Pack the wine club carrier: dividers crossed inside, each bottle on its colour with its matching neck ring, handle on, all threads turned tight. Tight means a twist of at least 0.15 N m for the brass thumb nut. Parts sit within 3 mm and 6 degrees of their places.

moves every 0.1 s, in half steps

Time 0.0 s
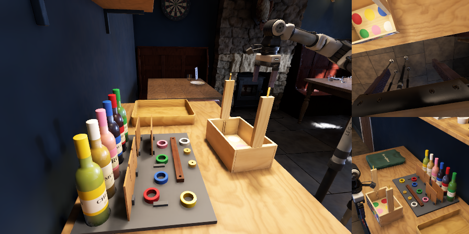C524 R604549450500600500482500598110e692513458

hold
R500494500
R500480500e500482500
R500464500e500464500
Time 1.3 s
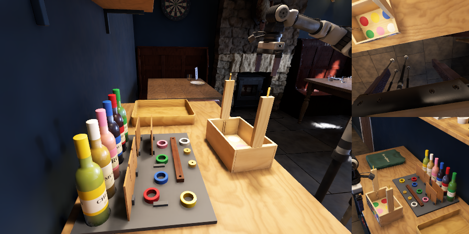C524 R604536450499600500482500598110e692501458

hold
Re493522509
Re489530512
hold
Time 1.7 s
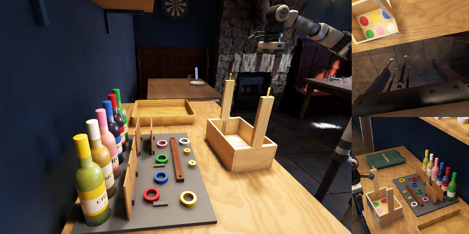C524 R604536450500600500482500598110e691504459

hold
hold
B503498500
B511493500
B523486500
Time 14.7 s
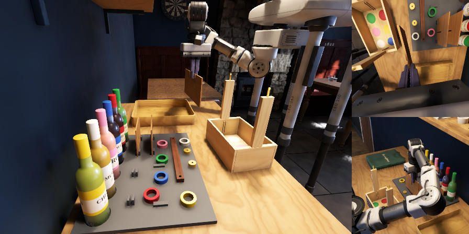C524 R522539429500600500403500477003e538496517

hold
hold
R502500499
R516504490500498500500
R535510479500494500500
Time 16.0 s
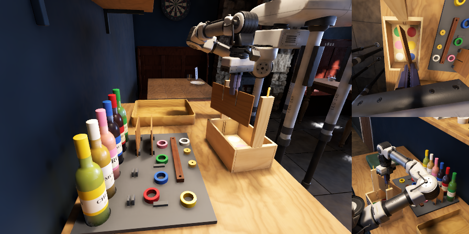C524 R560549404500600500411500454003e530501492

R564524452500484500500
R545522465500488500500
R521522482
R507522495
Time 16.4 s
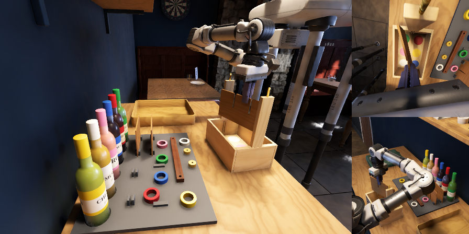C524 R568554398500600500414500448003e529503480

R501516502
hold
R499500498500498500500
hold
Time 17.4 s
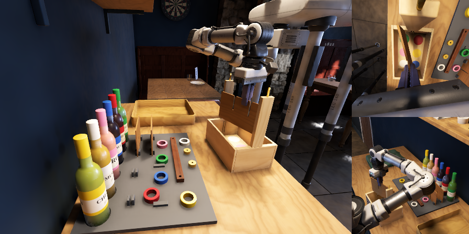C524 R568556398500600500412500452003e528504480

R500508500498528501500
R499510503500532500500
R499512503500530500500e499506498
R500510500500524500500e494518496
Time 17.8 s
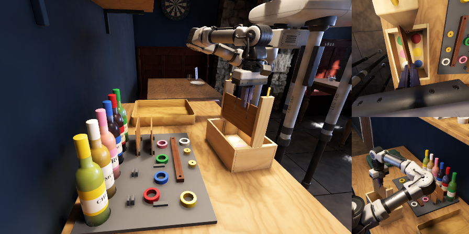C524 R567558398500600500404500472003e529503481

R500510500500516500500e492526494
R500514500500508500500
R500520500
R500514500
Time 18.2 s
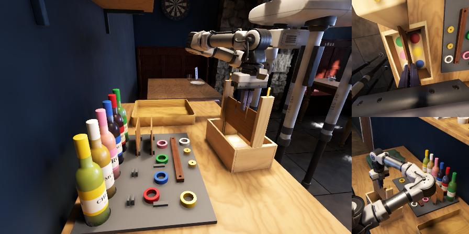C524 R567561398500600500402500479003e527507480

hold
hold
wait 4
R500502500
R501506502
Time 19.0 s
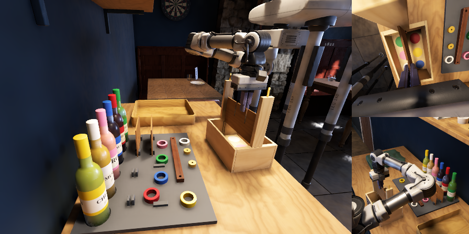C524 R567562398500600500402500479003e527508480

R499508503
R498508501
R500500500
hold
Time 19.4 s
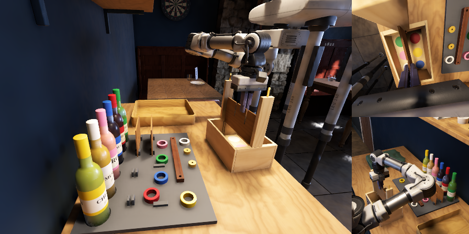C524 R567563398500600500402500479003e527508480

hold
hold
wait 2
R498498501
R498496501
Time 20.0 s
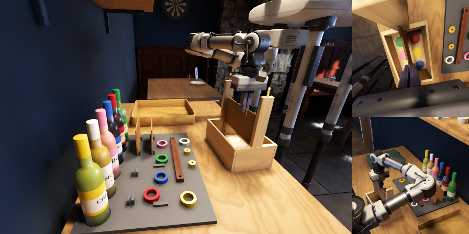C524 R567563398500600499402500479003e527508480

hold
hold
R501498502
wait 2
R500500500
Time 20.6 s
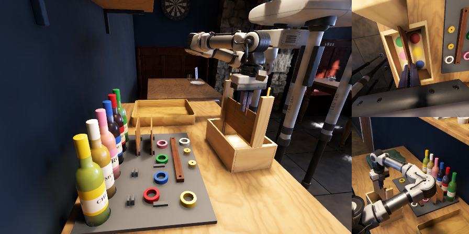C524 R567562399500600499402500479003e527508481

hold
hold
R500500500502502499500
R501504502
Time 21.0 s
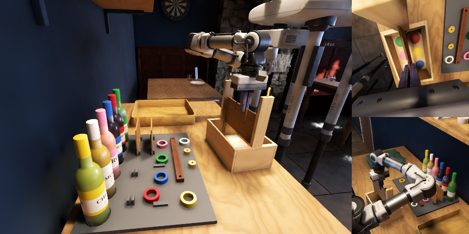C524 R567562398500600499402500479003e527508480

R501508502
R499508503
R498506501
R501506502
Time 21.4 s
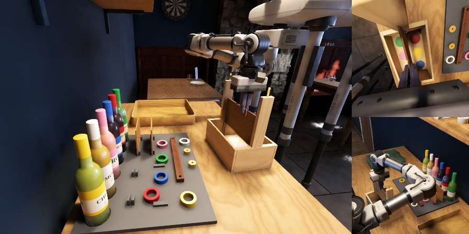C524 R567564399501600499402500480003e527509480

R501506502
R501506502500500500500
hold
hold
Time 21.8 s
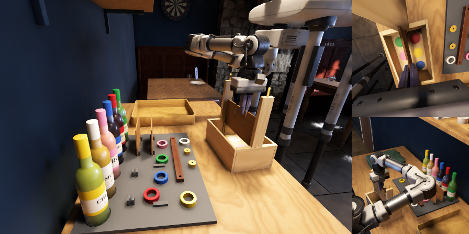C524 R567565399501600499402500480003e527510481

hold
R500516500
R500532500
R500546500
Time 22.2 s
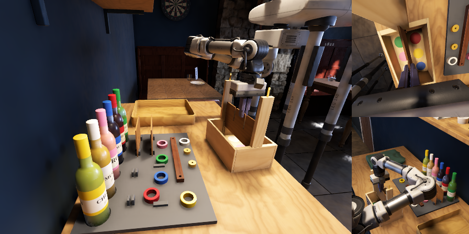C524 R567569399501600499402500480003e526511480

R500552500e495520498
R500554500e494522500
R501550502e496520499
R501538502
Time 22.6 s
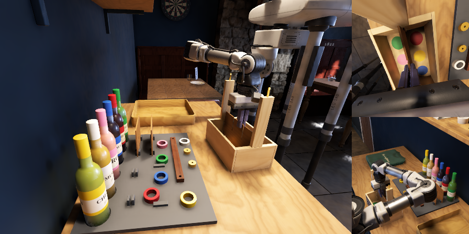C524 R567580399501600499402500480003e525516480

R500526500500500500515
R500512500
hold
hold
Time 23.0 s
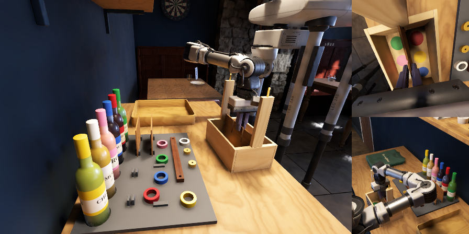C524 R567582399500600499402500480010e525518480

hold
hold
hold
hold
hold
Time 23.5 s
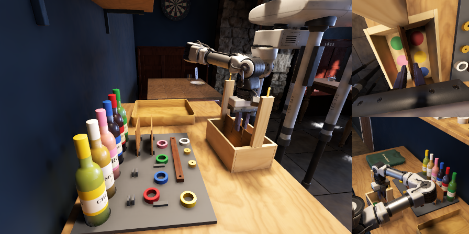C524 R567582399501600499402500480018e525518479

R500482500
R500466500500500500508
R498460501
R494466500
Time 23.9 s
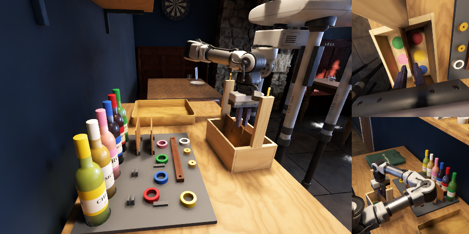C524 R567577399501600499402500480018e525516480

R473472497e502484512
R454480495
R427482492500502500500
R407486490500504500500
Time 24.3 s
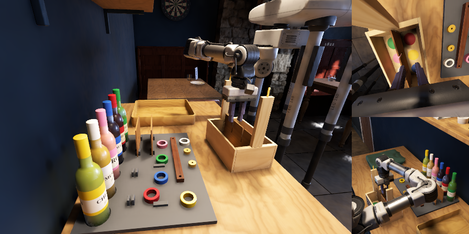C524 R561572398501600499402500480026e526514483

R393488491e499502522
R390492494501504502500e500500517
R387494500501504502500e499504515
R389498503500504500500e498508513
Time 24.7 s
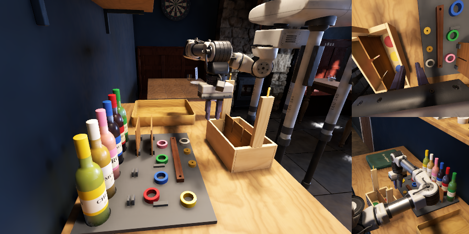C524 R535570396501600500401501483026e525515487

R388502506500504500500e499508509
R388502508501504502500e499508503
R388502508501504502500e498510494
R388502508501504502500e499508490
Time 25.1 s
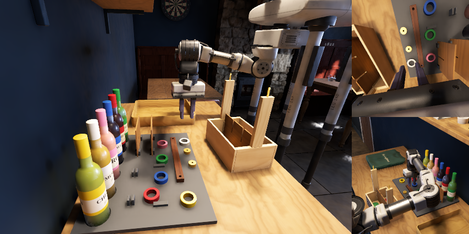C524 R512570398501600500401501486026e525517488

R391506509501504502500e498510484
R393504508499504503500e498506475
R403504507499504503500
R415502505
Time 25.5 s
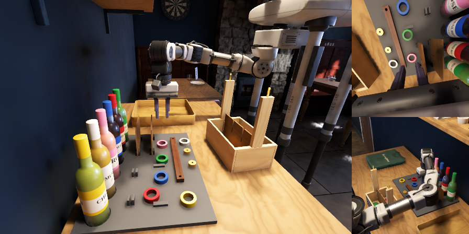C524 R489571400501600500401501489026e525519483

R439504502
R462502501
R483500500
hold
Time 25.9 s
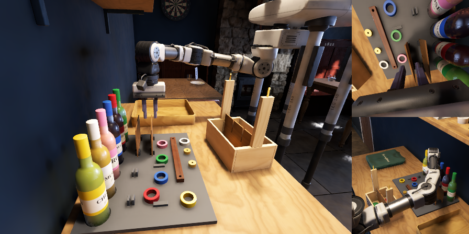C524 R480571400500600500401500489026e525521479

hold
hold
R500500500500502500500
hold
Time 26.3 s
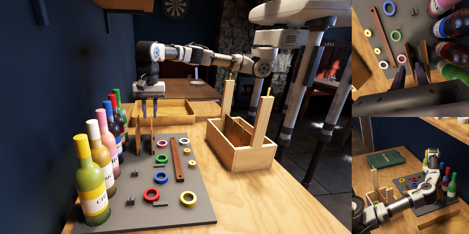C524 R480571400500600500401500490026e525521479

hold
hold
R504514499
R506528498502498499500
R506544498e498516501
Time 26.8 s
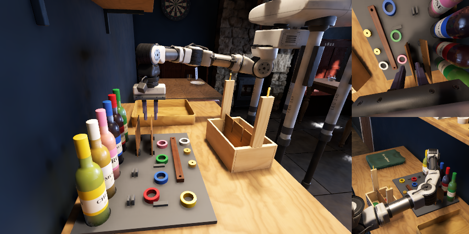C524 R481574400500600500401500489026e524522479

R503548497e499516503
R500540500
R500526500
R500514500
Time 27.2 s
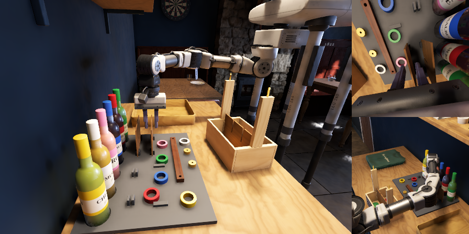C524 R481582400500600501401500489026e524525480

hold
hold
R500500500500500500474
hold
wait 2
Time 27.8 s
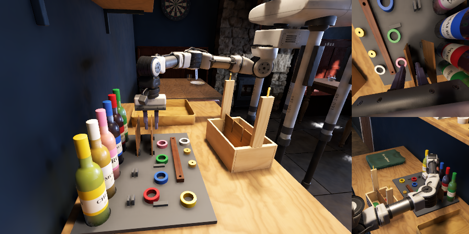C524 R481583400500600501401500489024e524526480

hold
hold
hold
hold
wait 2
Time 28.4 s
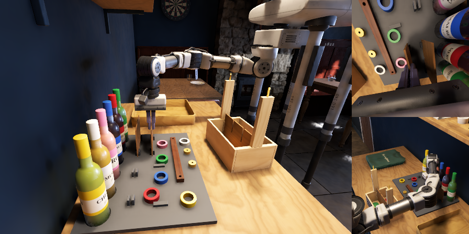C524 R481583400500600501401500489003e524526480

R500482500
R500464500
R504456501500496500500
R511462502500488500500
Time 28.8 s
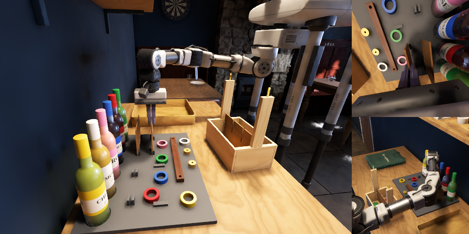C524 R482576400500600500401500487003e524523480

R520464503500480500500
R532462506500472500500e503476520
R546458505500464500500e505470526
R560458506500460500500
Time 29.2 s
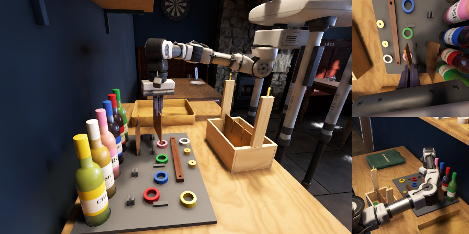C524 R488569401500600500405500469003e525518483

R571460509499460498500
R580462510501460497500
R580466510502460499500e506478528
R579468508500460500500
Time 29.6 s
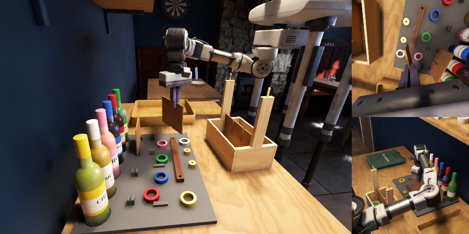C524 R506560403499600500420500440003e526514490

R577468509499460498500
R578468511501460497500
R578470511501460497500e505486513
R580470510500462500500e505482509
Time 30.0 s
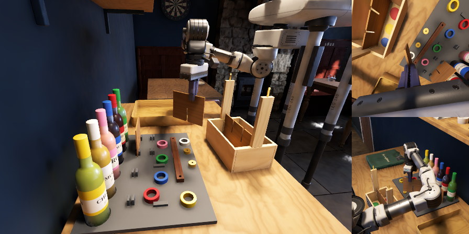C524 R522554405500600500441500419003e526512494

R580472510500462500500e504488511
R578474511500460500500e503490503
R578476511501460497500e502494499
R578478511501460497500e501494497
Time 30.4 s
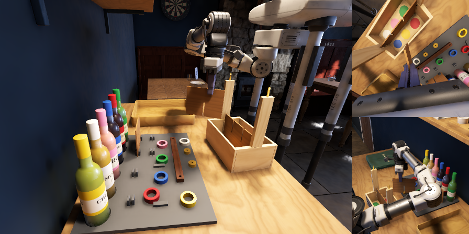C524 R539548407500600500466500406003e527509495

R581486512499460498500e501498496
R583490513500460500500e500498494
R583496513500460500500e498502488
R581500512501460497500e498504482
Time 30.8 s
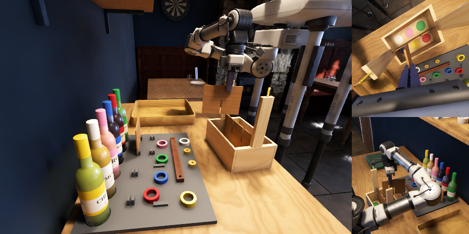C524 R556547410499600500495500400003e527509494

R572504511501464497500e498504482
R565506511500466500500
R549508508500472500500
R534510505500480500500
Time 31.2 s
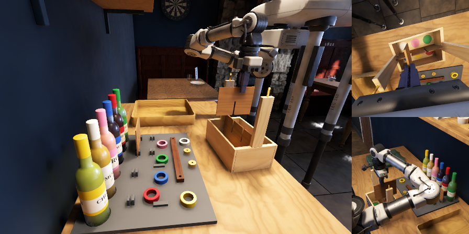C524 R568548412500600500518500402003e527510490

R518514502
R507518502
R500512500499500498500
R500504500
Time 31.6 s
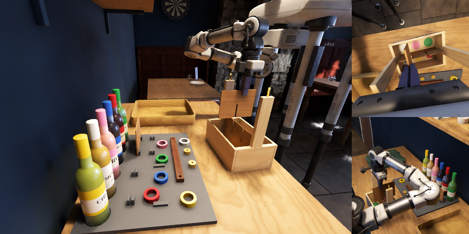C524 R570551412500600500520500402003e526512490

R500500500
hold
hold
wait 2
Re506480506
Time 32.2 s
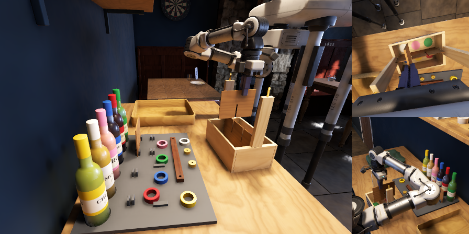C524 R570551412500600500520500402003e526512490

Re514454516
Re521438522
R500500500500500500500e525432523
R500500500e528434520
